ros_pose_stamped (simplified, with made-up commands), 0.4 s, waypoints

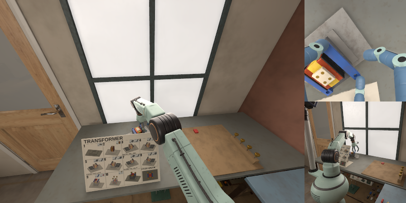R 671 177 108, 9 -20 -98, -69 -72 9, 69, tips 0 -55 146, 20 12 142, -36 33 146. Base. Camera 57 199 734, 84 -11 -53, -13 -99 0
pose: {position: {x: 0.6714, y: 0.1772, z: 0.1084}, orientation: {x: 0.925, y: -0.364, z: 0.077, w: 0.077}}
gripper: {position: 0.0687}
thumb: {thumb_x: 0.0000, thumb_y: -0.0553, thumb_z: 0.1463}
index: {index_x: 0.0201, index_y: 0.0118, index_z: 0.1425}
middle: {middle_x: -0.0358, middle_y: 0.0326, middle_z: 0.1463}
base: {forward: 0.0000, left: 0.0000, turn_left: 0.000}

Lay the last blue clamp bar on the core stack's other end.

pose: {position: {x: 0.6703, y: 0.1811, z: 0.1054}, orientation: {x: 0.924, y: -0.366, z: 0.081, w: 0.080}}
gripper: {position: 0.0538}
thumb: {thumb_x: 0.0000, thumb_y: -0.0392, thumb_z: 0.1453}
index: {index_x: 0.0199, index_y: 0.0117, index_z: 0.1424}
middle: {middle_x: -0.0227, middle_y: 0.0130, middle_z: 0.1426}
base: {forward: 0.0000, left: -0.0001, turn_left: 0.000}
